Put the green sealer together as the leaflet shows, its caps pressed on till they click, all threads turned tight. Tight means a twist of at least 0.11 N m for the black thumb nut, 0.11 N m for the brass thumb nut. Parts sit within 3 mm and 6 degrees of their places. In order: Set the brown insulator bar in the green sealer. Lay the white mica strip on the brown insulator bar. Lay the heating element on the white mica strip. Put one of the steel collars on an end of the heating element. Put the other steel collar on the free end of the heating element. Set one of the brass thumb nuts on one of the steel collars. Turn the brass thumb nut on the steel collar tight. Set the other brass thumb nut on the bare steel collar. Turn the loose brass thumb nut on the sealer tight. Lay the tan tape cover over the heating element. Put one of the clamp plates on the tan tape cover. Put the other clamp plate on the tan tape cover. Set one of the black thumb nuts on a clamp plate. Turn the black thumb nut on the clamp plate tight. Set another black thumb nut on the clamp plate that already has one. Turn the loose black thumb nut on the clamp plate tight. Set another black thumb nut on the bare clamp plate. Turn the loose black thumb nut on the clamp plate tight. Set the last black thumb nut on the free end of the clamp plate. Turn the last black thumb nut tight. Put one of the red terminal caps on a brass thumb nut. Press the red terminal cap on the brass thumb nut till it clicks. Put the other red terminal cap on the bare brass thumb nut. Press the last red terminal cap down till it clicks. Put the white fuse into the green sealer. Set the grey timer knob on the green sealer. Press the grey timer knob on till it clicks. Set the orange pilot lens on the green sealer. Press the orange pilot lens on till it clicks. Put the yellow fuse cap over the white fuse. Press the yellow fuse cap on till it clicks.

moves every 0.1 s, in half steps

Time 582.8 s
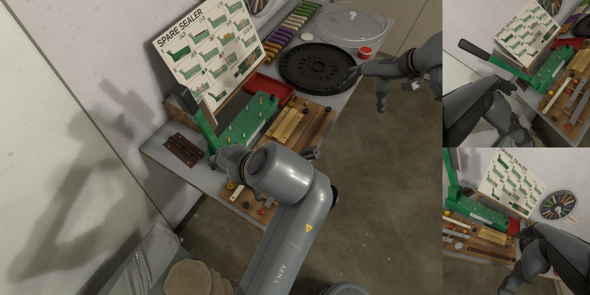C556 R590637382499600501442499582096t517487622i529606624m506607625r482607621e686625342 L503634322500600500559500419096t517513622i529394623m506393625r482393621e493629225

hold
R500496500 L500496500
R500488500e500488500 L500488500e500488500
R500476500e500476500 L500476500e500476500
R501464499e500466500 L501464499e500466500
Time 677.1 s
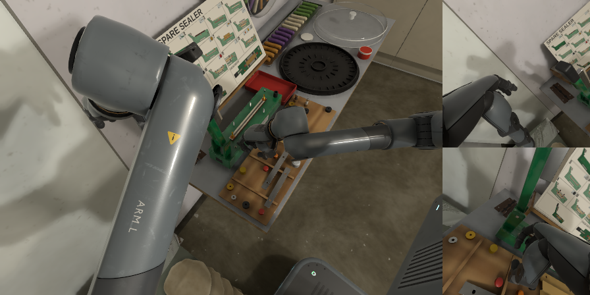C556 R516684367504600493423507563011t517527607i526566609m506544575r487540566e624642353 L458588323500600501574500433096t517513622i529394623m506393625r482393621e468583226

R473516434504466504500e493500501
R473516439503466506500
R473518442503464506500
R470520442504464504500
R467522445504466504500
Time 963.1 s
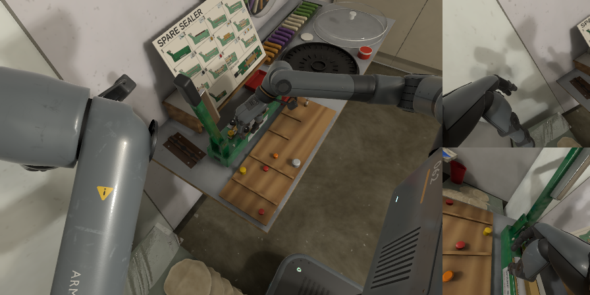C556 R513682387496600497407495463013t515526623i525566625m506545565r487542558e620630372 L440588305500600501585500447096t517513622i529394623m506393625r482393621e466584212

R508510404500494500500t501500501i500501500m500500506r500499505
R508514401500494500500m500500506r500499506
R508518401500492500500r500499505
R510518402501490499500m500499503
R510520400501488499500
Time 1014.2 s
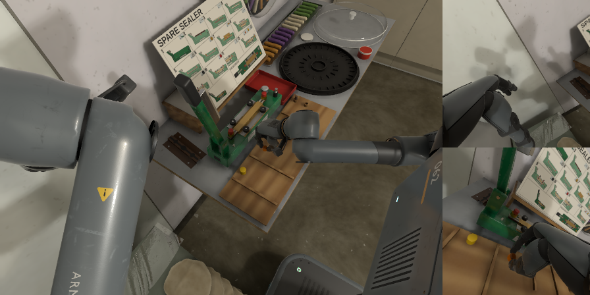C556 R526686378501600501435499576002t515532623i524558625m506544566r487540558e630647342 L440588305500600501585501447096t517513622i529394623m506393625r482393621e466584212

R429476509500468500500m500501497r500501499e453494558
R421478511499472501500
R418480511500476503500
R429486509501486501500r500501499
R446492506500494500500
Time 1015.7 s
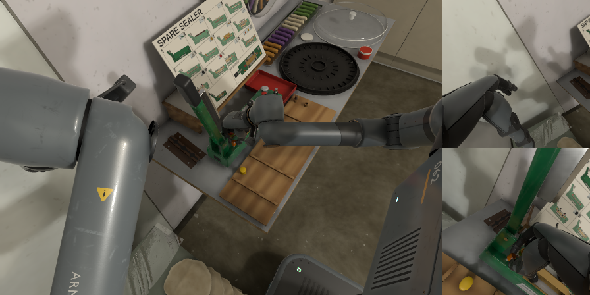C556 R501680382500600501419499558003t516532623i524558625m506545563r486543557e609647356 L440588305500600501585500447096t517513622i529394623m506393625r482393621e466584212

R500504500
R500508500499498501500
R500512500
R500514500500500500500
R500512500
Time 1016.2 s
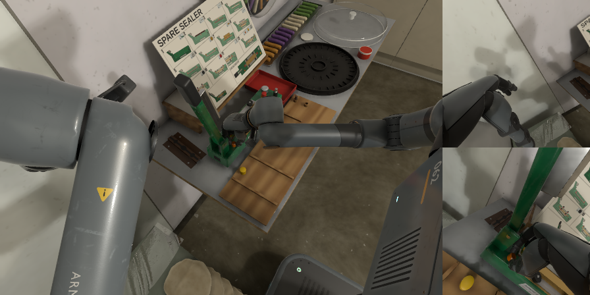C556 R501683382500600501418499558003t516532623i524558625m506545563r486543557e610647355 L440588305500600501585500447096t517513622i529394623m506393625r482393621e466584212

R500508500t502508498i499492497
Rt501503499i500497499
Rt500499500i500501500
Rt500499500i500501500
R500502500t500498500i500502500
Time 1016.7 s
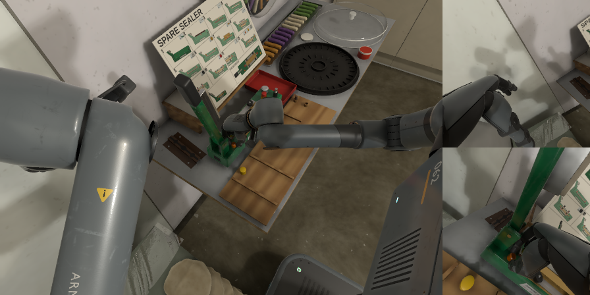C556 R501684382500600501418499558005t516531623i525560625m506545563r486543557e610647355 L440588305500600501585501447096t517513622i529394623m506393625r482393621e466584212

Rt500498500i500502500
Rt501494500i501507500m500500502r500499501
Rt501495500m500500503r500499505
Rt500497500m500499509r500497507
R500498500r500498507
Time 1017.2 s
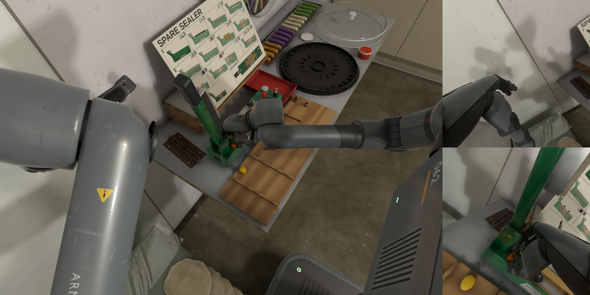C556 R501684381500600501418499558013t517525623i525567625m506543569r487541562e610647355 L440588305500600501585501447096t517513622i529394623m506393625r482393621e466584212

R500484500m500498509r500499505
R503470500m500500508r500500503
R517476494m500501504r500500502
R531490489m500502500
R528500491m500501498
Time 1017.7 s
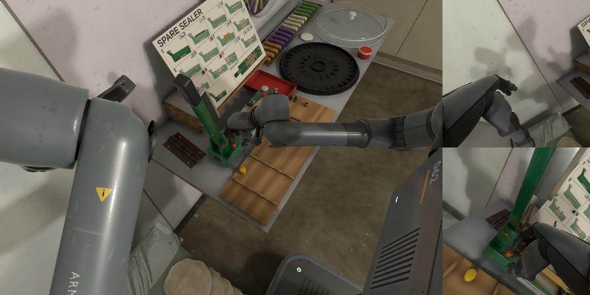C556 R505679380500600501418499558014t516525623i525567625m506544576r487540566e613647355 L439588305500600501585500447096t517513622i529394623m506393625r482393621e466584212

R514502497
R504506499
R500510500
R499514499
R501520499
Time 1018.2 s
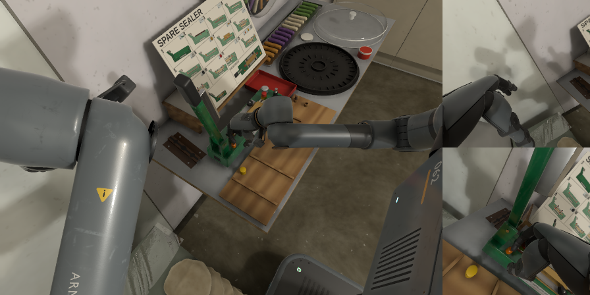C556 R506680380499600501418498558013t516525623i525565624m506544575r487540567e615647354 L440588305500600501585501447096t517513622i529394623m506393625r482393621e466584212

R501528499
R501536499
R503538497i500503501
R504540496i500505502
Ri501506502
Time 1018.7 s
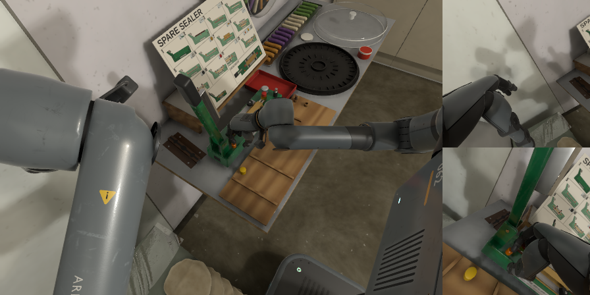C556 R505681380496600503418495558012t516525624i525563623m506544575r487540567e615647353 L440588305500600501585501447096t517513622i529394623m506393625r482393621e466584212

R504536496i501507503
R504522496i501508503
R504506496i501509503
R503498497
R497492500i501507502
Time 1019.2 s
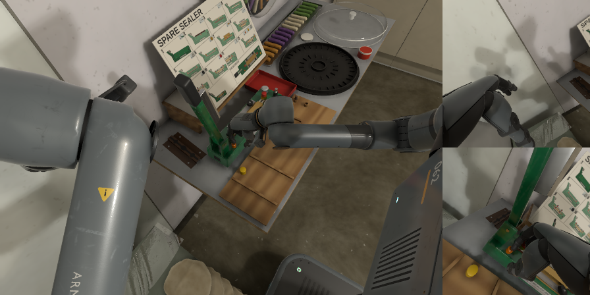C556 R506680380499600501418499558015t516525624i526570626m506544575r487540567e615647354 L439588305500600501585500447096t517513622i529394623m506393625r482393621e466584212

R483492506e479494516
R470494510i500498499
R475500509i500495498
R486508506
R497520503i500497499
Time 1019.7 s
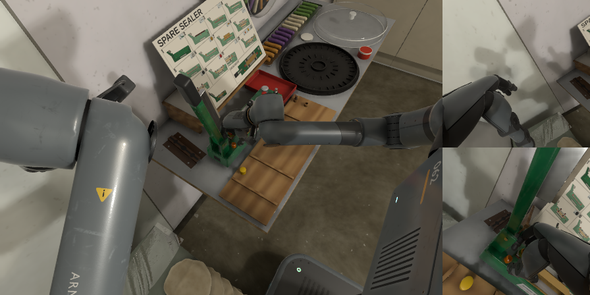C556 R501681382500600501418499558014t516525623i525568625m506544575r487540567e610646356 L439588305500600501585500447096t517513622i529394623m506393625r482393621e466584212

R500526500t501502500i500497500
R501520499t501504500i500496500
Ri500496500 L501500501
Rt500504500i500495500
Rt500504500i500496500
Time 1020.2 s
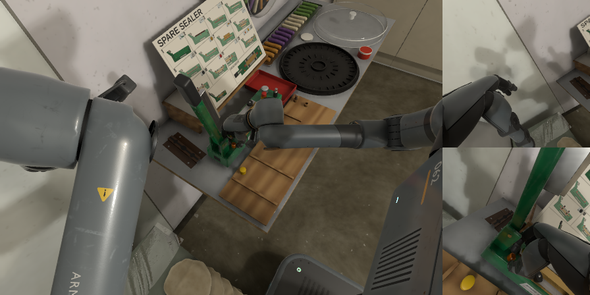C556 R501684381500600501418499557007t517530623i525562625m506544575r487540567e610647355 L440588305500600501585500447096t517513622i529394623m506393625r482393621e466584212

Rt500504500i500496500 L500500500
Rt500504500i500495500
R501498501t500499500i500495500
R501496501t500503499i500497499
R499496501t501509497i500491496m500500497r500500498
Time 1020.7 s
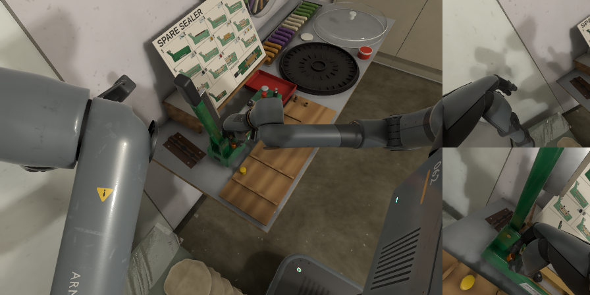C556 R501683382500600501418499558004t517531624i525560625m506544575r487540566e610647355 L439588305500600501585500447096t517513622i529394623m506393625r482393621e466584212

Rt501512497i499490496r500500497
Rt501507498i500494498m500500497
Rt501508498i499493498m500500497r500500497
Rt501507498i499494498
Rt500502499i500498499m500500501r500500501
Rt500499500i500501500
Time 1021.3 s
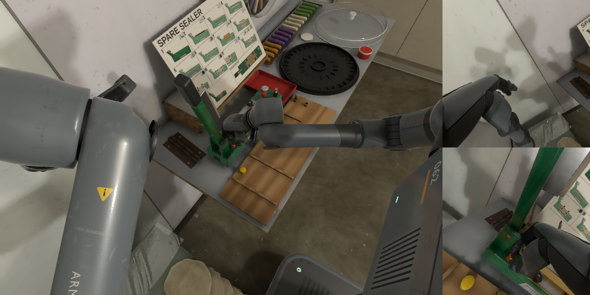C556 R501683382500600501418499558003t516532623i525559625m506544571r487540562e610647355 L440588305500600501585500447096t517513622i529394623m506393625r482393621e466584212

Rt500499500
R503498500t500498500i500502500
R514494500t500498500i500503500
R525492500i500502500
R545490494499498499500t501494500i501507500m500500501r500500501
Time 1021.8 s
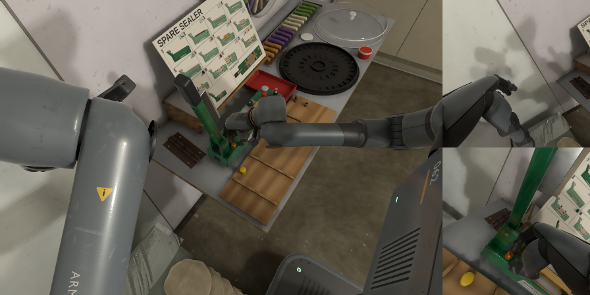C556 R503682382499600501418499558009t516529623i525564625m506544572r487540564e612646355 L439588305500600501585500447096t517513622i529394623m506393625r482393621e466584212

R559490483499494499500i501506499
R562508457499488499500m500500502r500500502
R552526433499484499500i500498499
R515536431501484499500i500499500
R479544439501486499500
